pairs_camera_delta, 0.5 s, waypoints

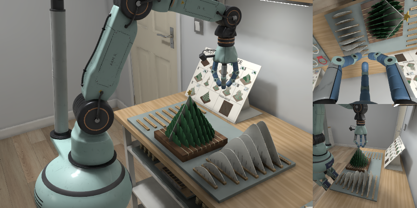R 256 -77 1245, 4 91 41, 25 -41 88, 19, tips 0 -17 147, 15 9 147, -15 9 146. Base. Camera 797, -5 -90 -43

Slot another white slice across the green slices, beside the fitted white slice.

position x=+92 y=+78 z=-17 rotation rx=+2.6 ry=+30.6 rz=+14.0 grip=-1 thumb thumb_x=+0 thumb_y=+0 thumb_z=+0 index index_x=+0 index_y=+0 index_z=+0 middle middle_x=+0 middle_y=+0 middle_z=+0 | base forward=+0 left=+0 turn_left=+0.0
